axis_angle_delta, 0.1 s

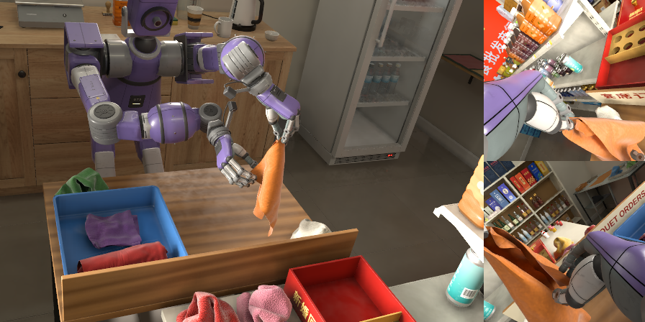R 655 173 208, 64 68 -37, 72 -70 -4, 27, tips 15 26 124, 21 68 125, 4 68 125, -13 69 121. L 692 212 343, -10 29 -95, -72 -68 -14, 0, tips 16 -40 125, 23 -52 126, 4 -48 126, -13 -47 121. Base. Camera 1634 -404 927, -75 41 -52, 39 91 16

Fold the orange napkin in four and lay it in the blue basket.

right position: 0.0 0.0 0.0; gripper: 2.1; thumb: 0.0 0.4 0.1; index: 0.0 -0.4 0.1; middle: 0.0 -0.5 0.0; ring: 0.0 -0.5 0.0
left position: 0.0 0.0 0.0; thumb: 0.1 -2.2 -0.9; index: -0.3 1.3 -0.5; middle: 0.1 0.6 -0.3; ring: 0.0 0.0 0.0
base: 0.0 0.0 0.0
